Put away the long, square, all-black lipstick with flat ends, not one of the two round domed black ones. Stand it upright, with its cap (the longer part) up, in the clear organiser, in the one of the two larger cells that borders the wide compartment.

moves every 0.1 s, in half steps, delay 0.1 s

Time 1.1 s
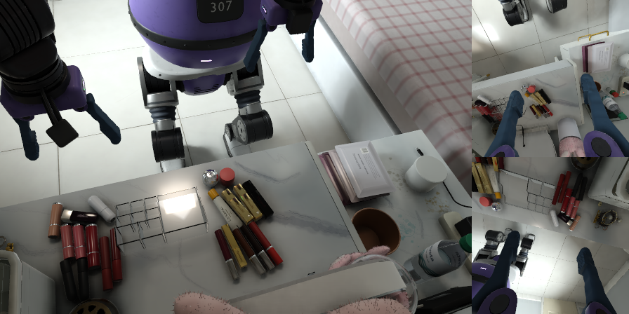C557 R444611323500600500404500471100e384567375 L524610373500600500596500529100e591571413

hold
L500504492500504500500
L499508480498512500500
L497522458496524500500
L494540432496540502500
L493554418494550502500
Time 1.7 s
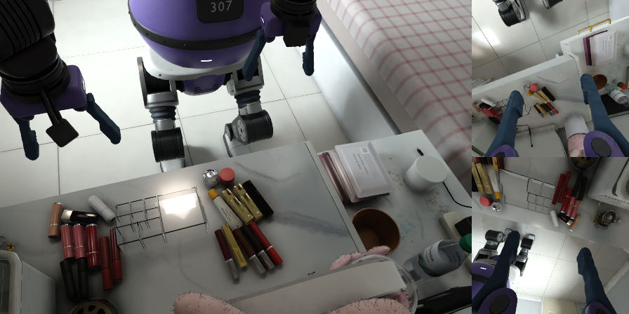C557 R444611323500600500404500471100e384567375 L523613366500600499599501516100e589572412

L493562416492554502500
L493564420492556502500
L495568422492556502500
L496572428490556503500
L494574434490558503500e463532490
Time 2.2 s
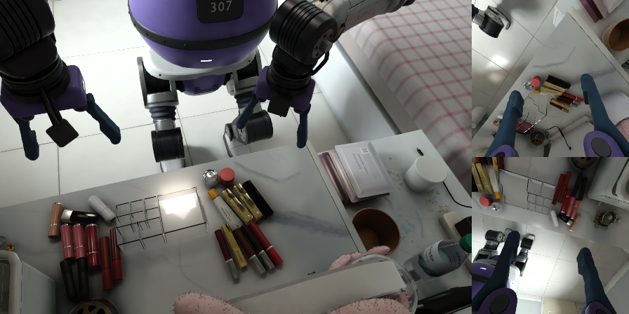C557 R444611323500600500404500471100e384567375 L522633342494600495591503459100e577583406

L494574440490558503500e461528490
L495574448490556503500
L496568462492550502500
L498556474494542502500
L499538486494528502500
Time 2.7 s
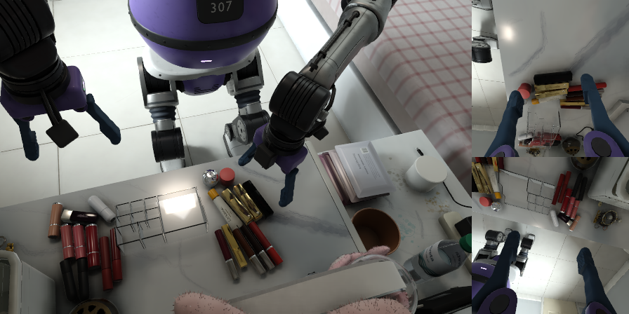C557 R444611323500600500404500471100e384567375 L521651330489599493564501423100e568590404

L500520494496514500500
L500510498498506500500
hold
L500500500
hold
hold
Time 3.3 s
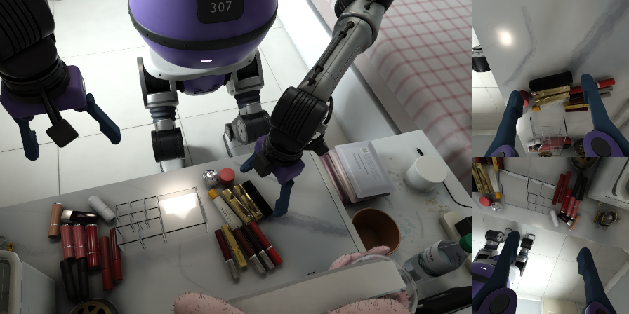C557 R444611323500600500404500471100e384567375 L520655329487599492555500417100e566594404

L500506500
L498518500
L496530500
L496540498
L498536498
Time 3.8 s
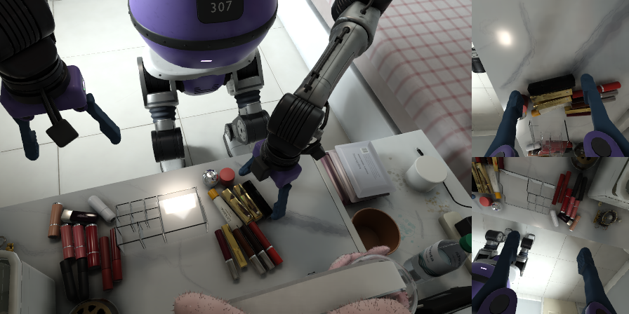C557 R444611323500600500404500471100e384567375 L520659329488599492555500417100e565596404

L498522500
L498510500
hold
hold
L502500500500500500486
hold
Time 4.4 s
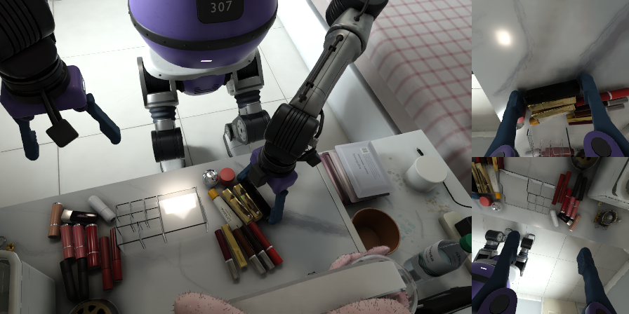C557 R444611323500600500404500471100e384567375 L519664329487599492555500417100e563598404

hold
hold
hold
L502496502
L508490506
L525486513500486500500
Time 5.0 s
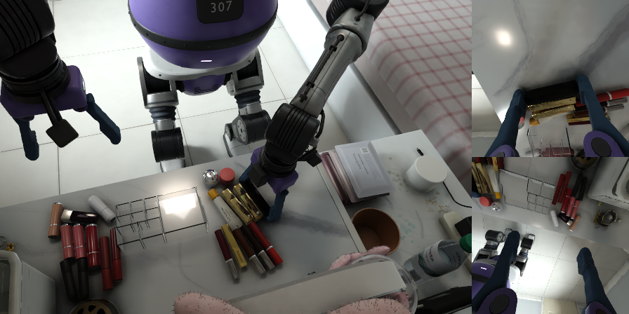C557 R444611323500600500404500471100e384567375 L520664329488599492555500417088e563598404

L541488520500466500500e565490516
L550494525500448500500
L548500525500438500500
L542506524500436500500
L537510520502438502500
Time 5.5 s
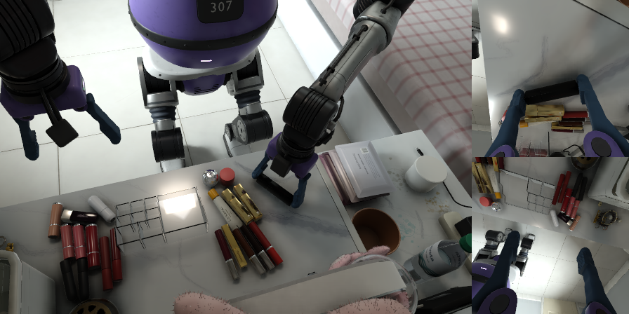C557 R444611323500600500404500471100e384567375 L531662335492599487585499447088e581597409

L529512514502454502500
L516510507500476500500
L506508504
hold
hold
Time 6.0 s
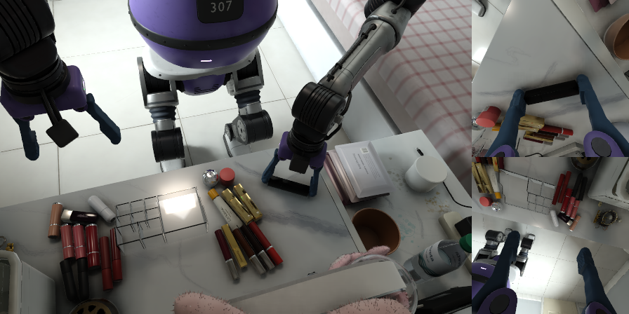C557 R444611323500600500404500471100e384567375 L537664338496599485596500473088e585599411

L500502500502500500512
hold
hold
hold
hold
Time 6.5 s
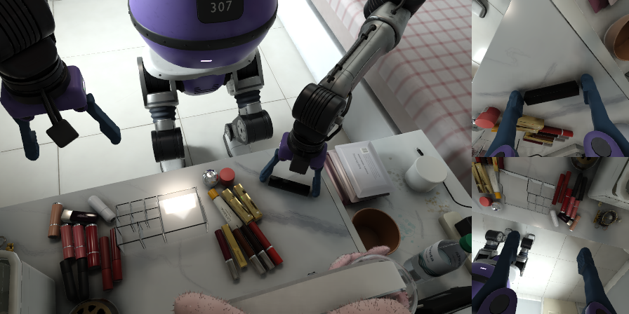C557 R444611323500600500404500471100e384567375 L537664338496599486596500473100e584599411

L500492500e502488498
L500480500498504500500
L502472498498524500500
L504472498500552500500
L508480496500566502500
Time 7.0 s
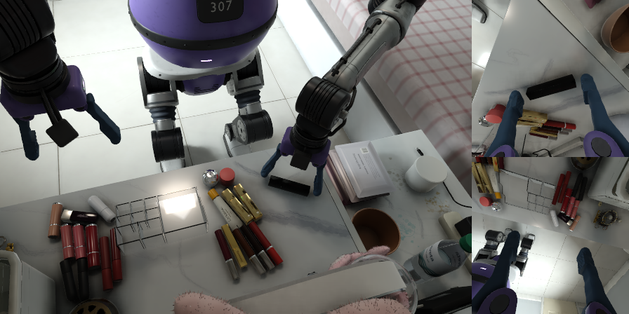C557 R444611323500600500404500471100e384567375 L537660338494599486592500460100e585596411

L510490493500570502500
L512498495500570502500
L510500495498570502500
L512500495498568502500e492496493
L514500493498568502500e487494491
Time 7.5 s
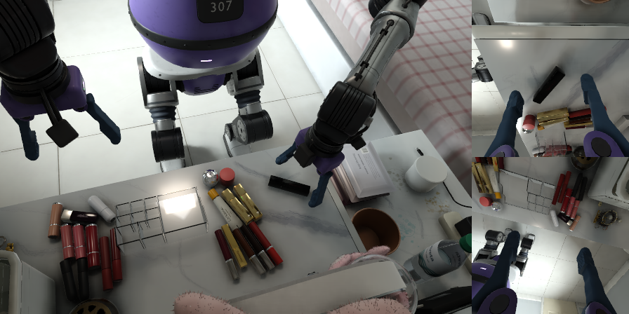C557 R444611323500600500404500471100e384567375 L540658336484599493547501412100e586596411

L514502493498570500500e481498491
L514506493498570500500e475502489
L512514495500564502500e471504490
L512522495500558502500e469506490
L508524498498542500500
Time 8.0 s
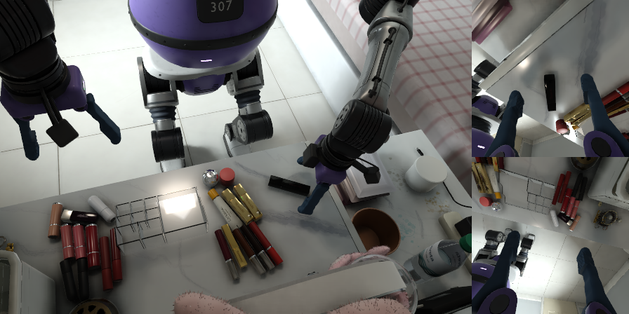C557 R444611323500600500404500471100e384567375 L544660335481598503486501401100e580596409

L504518500498520500500
L502512500
hold
hold
hold
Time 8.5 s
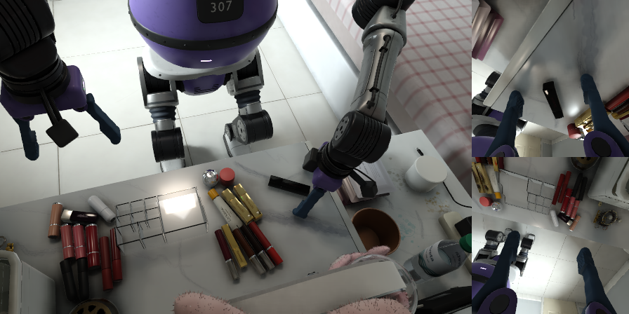C557 R444611323500600500404500471100e384567375 L544664334481598505472500404100e577598408

L502498500500500498460
L500500500500500500460
L500500500500500500460
L500500500500500500460
L500500500500500500460
L500500500500500500460
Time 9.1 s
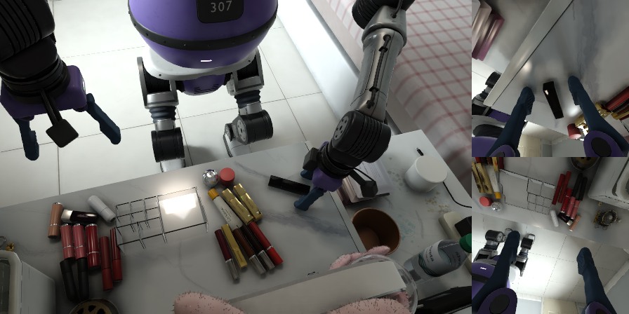C557 R444611323500600500404500471100e384567375 L544663334482598505472500404060e577598408

L500500500500500500460
L500500500500500500478
hold
L500492500
L498480498
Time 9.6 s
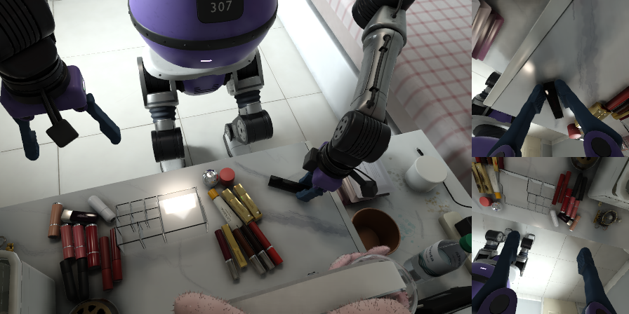C557 R444611323500600500404500471100e384567375 L544663334482598505472500404018e577598408

L488456493490508495500
L471434488473522488500
L453426481461532480500
L436432474457536479500
L422440469455538479500e487460491
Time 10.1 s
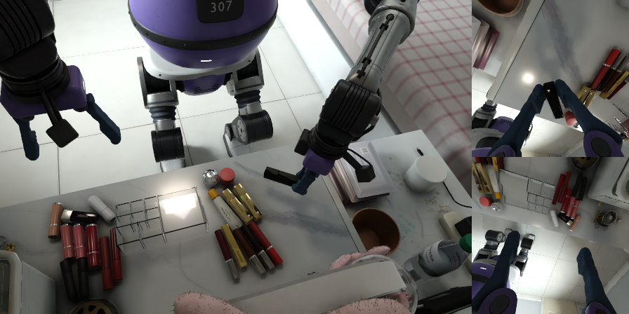C557 R444611323500600500404500471100e384567375 L538650332491599489458486410018e581591408

L414450467455538479500e475464487
L410456465453538479500e465472484
L406462464452538477500e459480486
Re500500500 L404466464452538477500e453484485
Re500500500 L402470466453538479500e449490487
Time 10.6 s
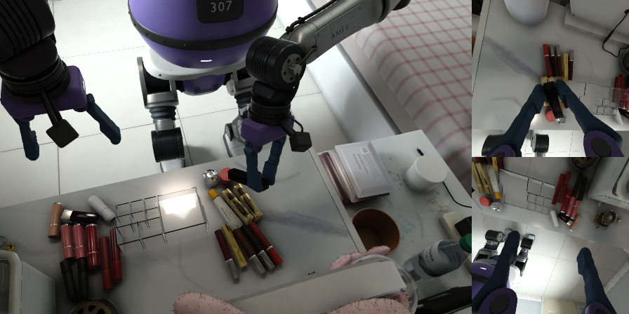C557 R444611323500600500404500471100e384567375 L515637322500586449425467443018e573582404

Re500498500 L404476466453538479500e447496489
L404480466452538477500
L406482466452540477500
L408486468453540479500
L414490469451538479500
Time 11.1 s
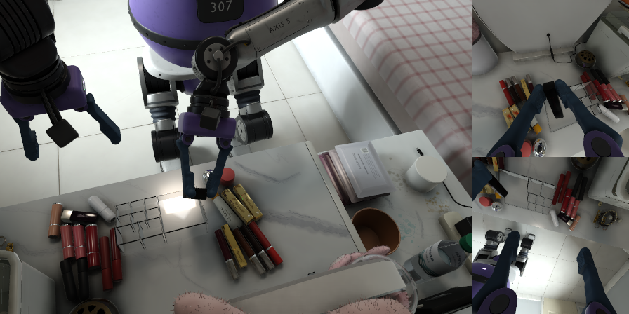C557 R444611323500600500404500471100e384567375 L488630313491557418405471490018e558582401

L422494473453538479500
L441498482457534479500
L461500488465528482500
L480500493475520489500
L494502496486512495500
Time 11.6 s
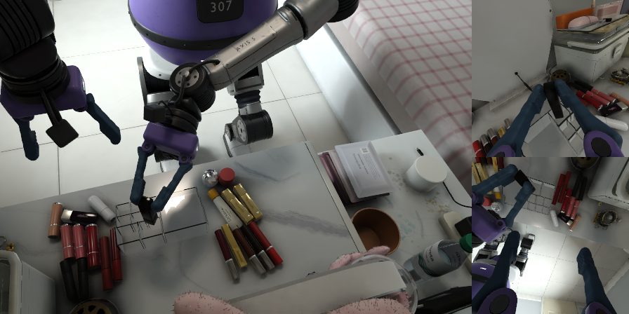C557 R444611323500600500404500471100e384567375 L469628306470524408405495530018e547589401

hold
hold
L502500498500500500500
hold
hold
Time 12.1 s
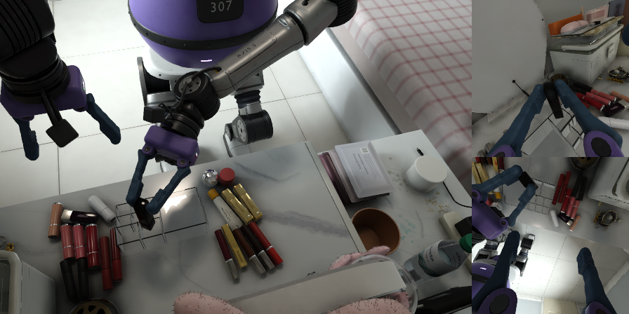C557 R444611323500600500404500471100e384567375 L468629306465519408407500536018e548591402

hold
L500506500
L500516500
L500530500
L500542500
L502550502
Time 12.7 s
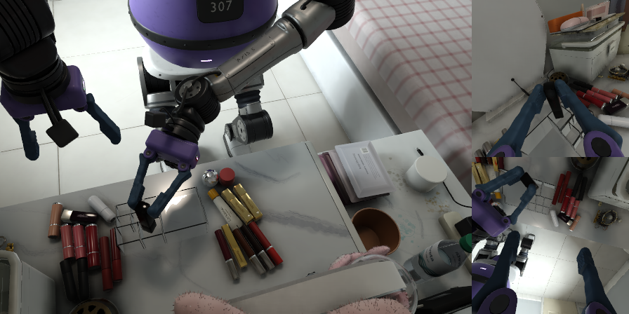C557 R444611323500600500404500471100e384567375 L468633306465519408407499536018e547596403

L500552502
L500542500
L500530500
L500518500
L500510500
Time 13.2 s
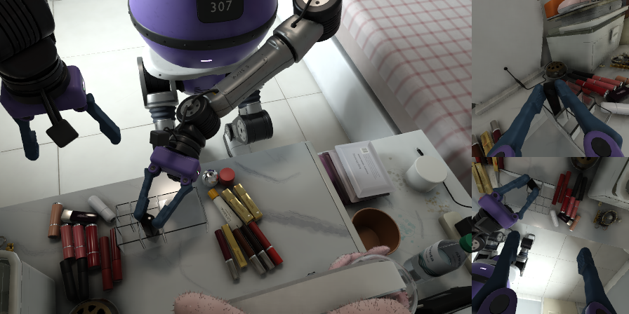C557 R444611323500600500404500471100e384567375 L468644306465519408407500536018e544603404

L500504500
hold
hold
L500502500500500500540
L500502500500500500540
L500500500500500500540
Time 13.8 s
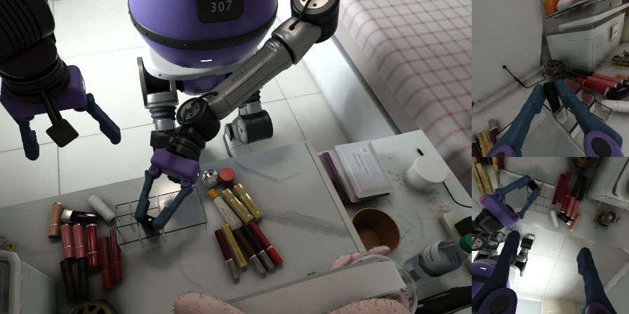C557 R444611323500600500404500471100e384567375 L468645306465519408407500536021e544604405

L500498500500500500540
L502500500500500500540
L502500500500500500540
hold
hold
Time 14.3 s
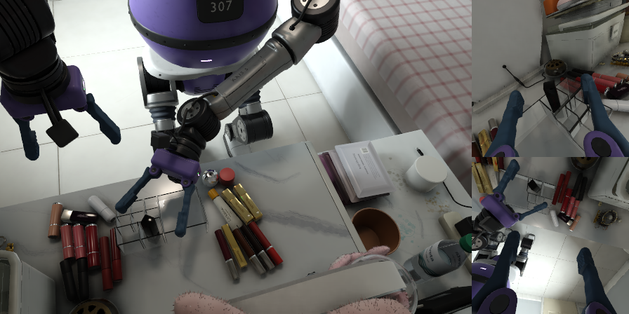C557 R444611323500600500404500471100e384567375 L468645306465519408407500536100e544604405

L502496504
L505488512e516482493
L510474525
L517458545
L521448555
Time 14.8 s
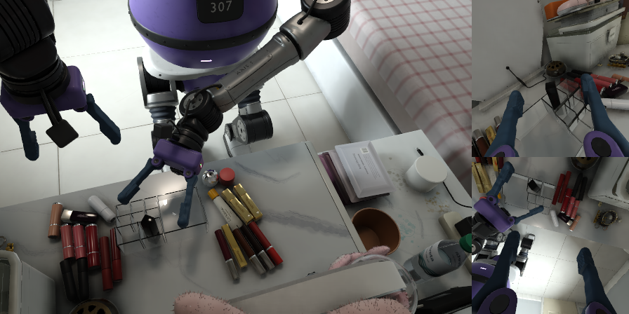C557 R444611323500600500404500471100e384567375 L470641310465519408407500536100e548600404

L521450555
L517460543
L510476525
L503488512
L500496504
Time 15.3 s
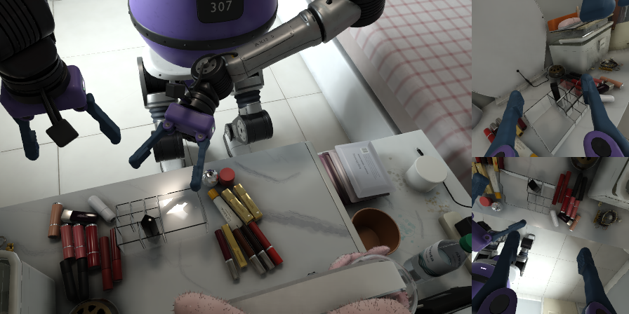C557 R444611323500600500404500471100e384567375 L474631322465519408407500536100e562591403

hold
hold
hold
hold
hold
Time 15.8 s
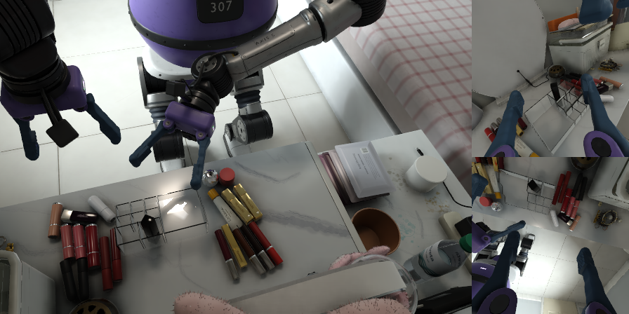C557 R444611323500600500404500471100e384567375 L474631322465519408407500536100e562591403

hold
hold
hold
hold
hold
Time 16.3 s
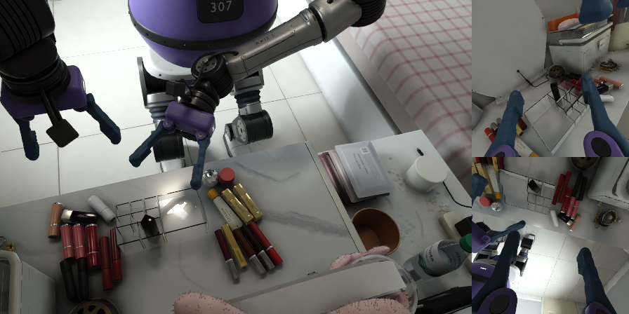C557 R444611323500600500404500471100e384567375 L474631322465519408407500536100e562591403

done
